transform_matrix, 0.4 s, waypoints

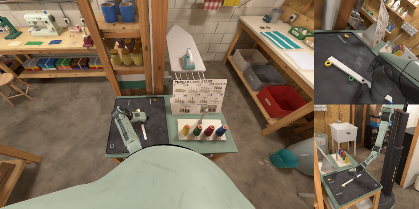R 534 232 854, 1 -2 -100, 46 -89 3, 25, tips 22 25 129, 22 87 130, 7 52 89, -13 48 80. Base. Head 12 54. Camera 101 14 1747, 57 12 -81, 20 -98 0
matrix: 0.889 0.458 0.014 0.534 0.458 -0.889 -0.022 0.232 0.002 0.026 -1.000 0.854; gripper: 0.025; thumb: 0.022 0.025 0.129; index: 0.022 0.087 0.130; middle: 0.007 0.052 0.089; ring: -0.013 0.048 0.080
base: 0.000 0.000 0.000
head: 0.201 0.949

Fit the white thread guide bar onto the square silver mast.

matrix: 0.882 0.470 0.044 0.536 0.472 -0.879 -0.071 0.230 0.005 0.083 -0.997 0.824; gripper: 0.016; thumb: 0.022 0.030 0.129; index: 0.023 0.078 0.130; middle: 0.007 0.052 0.090; ring: -0.014 0.049 0.079
